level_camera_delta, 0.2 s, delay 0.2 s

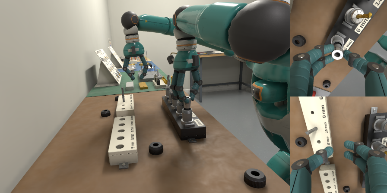R -47 153 884, 4 100 2, 100 -4 5, 20, tips 0 -19 145, 12 18 147, -12 18 146. L 122 185 613, 1 100 -1, 85 0 53, 15, tips 0 16 145, 12 -16 146, -12 -15 146. Base. Camera 1175, -2 27 96, 100 7 0

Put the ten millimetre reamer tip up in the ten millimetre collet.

R434524520499499504499i500500499m500500500 L500500501500500500486t500487495i500511496m500509497
